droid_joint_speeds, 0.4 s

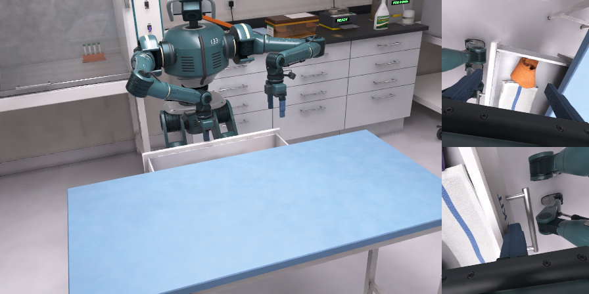R joints 89 16 -121 125 -113 67 25, 271 -43 788, 6 1 -100, -100 0 -6, 0. L joints 82 67 -82 131 -95 90 -27, 352 247 924, 6 0 -100, 100 -1 6, 110. Torso joints 364. Base. Camera 1954 -465 1648, -86 25 -45, 30 95 -5

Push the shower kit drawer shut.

[0.08, -0.04, -0.11, -0.34, -0.44, -0.02, -0.05, 1.00, -0.01, 0.00, -0.01, 0.00, -0.02, -0.01, 0.00, 0.00, 0.006, 0.000, 0.000, 0.000]
